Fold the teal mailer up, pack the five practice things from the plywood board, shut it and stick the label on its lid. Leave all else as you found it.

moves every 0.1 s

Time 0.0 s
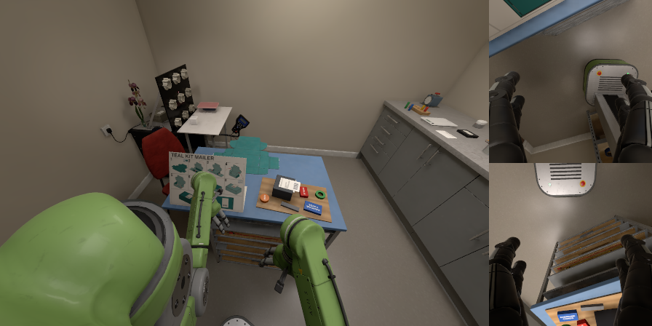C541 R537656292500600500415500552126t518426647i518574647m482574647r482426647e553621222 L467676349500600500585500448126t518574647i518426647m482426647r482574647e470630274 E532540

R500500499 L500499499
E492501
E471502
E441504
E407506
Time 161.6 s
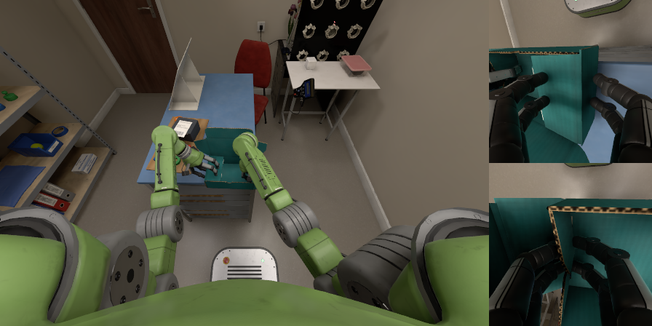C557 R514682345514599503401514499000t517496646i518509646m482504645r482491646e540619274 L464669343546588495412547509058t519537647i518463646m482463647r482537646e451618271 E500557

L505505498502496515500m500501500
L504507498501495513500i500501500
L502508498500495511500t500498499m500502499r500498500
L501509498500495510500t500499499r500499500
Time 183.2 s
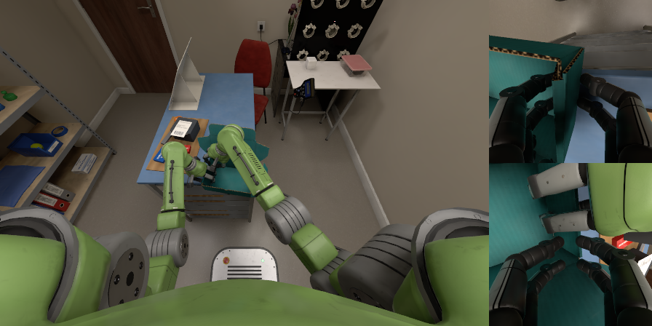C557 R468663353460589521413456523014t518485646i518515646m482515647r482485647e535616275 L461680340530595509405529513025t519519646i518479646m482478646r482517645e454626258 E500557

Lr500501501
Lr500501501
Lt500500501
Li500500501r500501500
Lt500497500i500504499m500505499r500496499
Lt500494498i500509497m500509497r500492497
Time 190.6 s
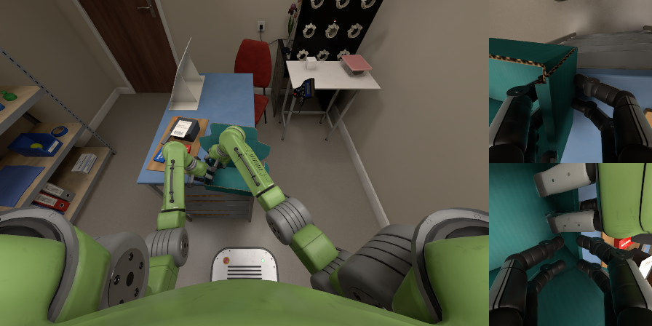C557 R469665353459589521414455524014t518485646i518515648m482515647r482485647e535617275 L461681340530595509405529513005t518510643i518489644m482487644r482508643e454626258 E500557

Lt500494497i500509496m500514493r500488494
Ri500491496 Lt500497498i500505498m500510495r500492496
Lt500499500i500501500m500507497r500495498
Ri500492496 Lt500500501i500499500m500505498r500498499
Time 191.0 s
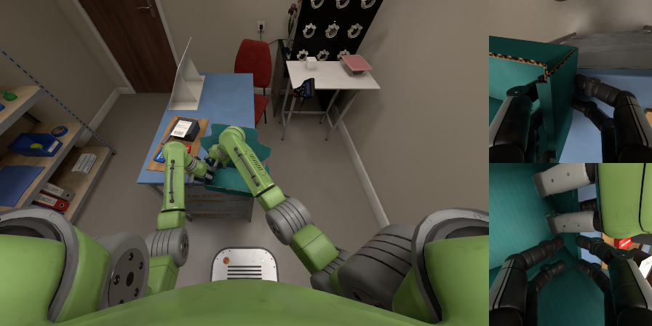C557 R469665353459589521414455524013t518485646i518514647m482515647r482485647e535617275 L461681340530595509405529513007t518511644i518488644m482486644r482508643e454626258 E500557

Ri500492496 Lt500500501i500498501m500504499r500500499
Lt500501500i500498500m500503498r500501500
Li500498500m500503498r500502501
Ri500494497 Lt500501500i500501499m500501499
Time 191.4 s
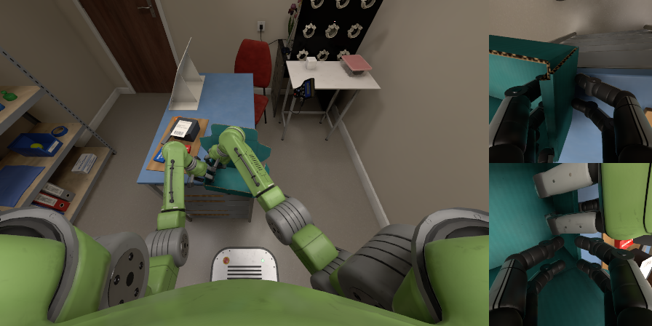C557 R469665353460589521414455524012t518485646i518513646m482515647r482485647e535617275 L461680340530595509405529513011t518513645i518486645m482484645r482509643e454626258 E500557

Lt500498500i500505499m500505499r500498501
Ri500495498 Li500504499
Lm500505499r500498500
Ri500496499
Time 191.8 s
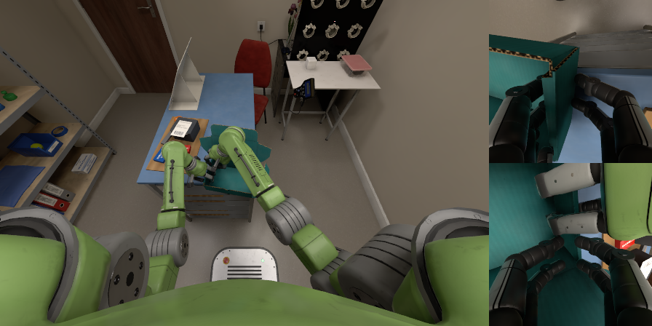C557 R469666353460589521414455524012t518485646i518513645m482515647r482485647e535617275 L461680340530595509405529513008t518512645i518487645m482485645r482509644e454626258 E500557

R502501498
R503502498
R503504498i500496499
R503505498i500496499 Li500502500
R503506498
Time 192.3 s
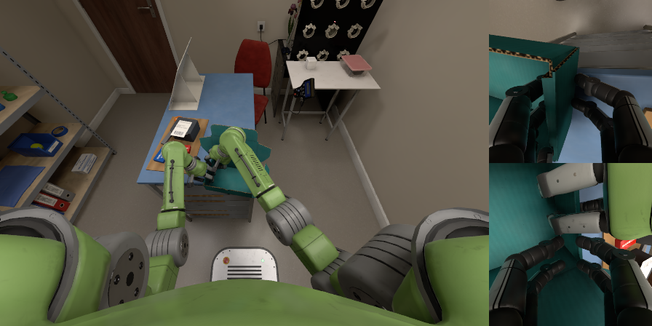C557 R469666353459589521414455523014t518485646i518515646m482515647r482485647e536617275 L461680340530595509405529513009t518512645i518487645m482485645r482509644e454626258 E500557

Ri500496499
Lm500503499
R502505499
Ri500494500
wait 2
Lt500498499i500504498m500505498r500497499
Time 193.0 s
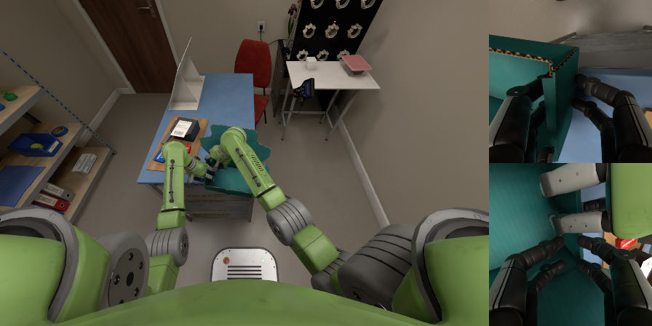C557 R470666353459589521414455523015t518485646i518516647m482515647r482485647e536618275 L461680340530595509405529513008t518511645i518488645m482485645r482508644e454626258 E500557

Ri500493499 Lt500493497i500511495m500513495r500491495
Lt500488495i500517492m500519492r500484492
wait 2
Lm500518492
Ri500493498
hold
Ri500492498
hold
R503504498t500497500i500496498m500503499r500497500
R507495495499500497500t500493500i500501498m500507499r500493500
R513485491498500495500i500501498m500506500
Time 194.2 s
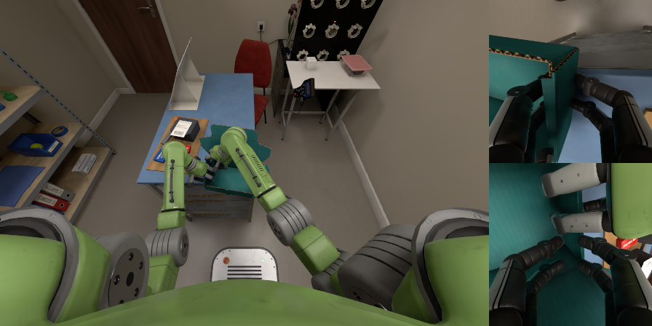C557 R471665353460589520413456524019t518482646i518517647m482518646r482482647e536617274 L461680340530595509405529513005t518510644i518489644m482486645r482507643e454626258 E500557

R519478486497499491500i500502499 Le500503501
R524478482496498488500i500505501
R528483480495498485500i500505501m500501500
R530488482494498483500e498488500
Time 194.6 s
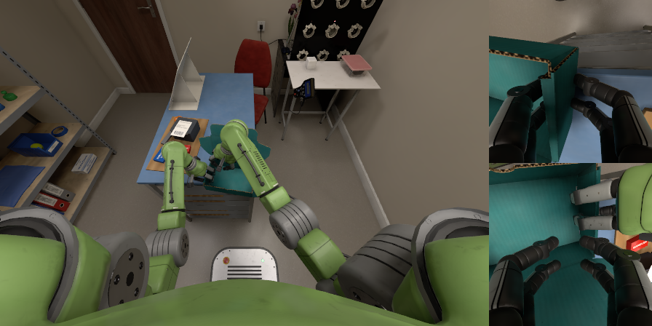C557 R480658346473595515407470524026t518478646i518520646m482522647r482478647e537612272 L461680340530595509405529513005t518510644i518489644m482487645r482507644e454627258 E500557

R531493484493498482500e496489504
R530495487493497482500
R530499487492497482500
R531500487493498482500
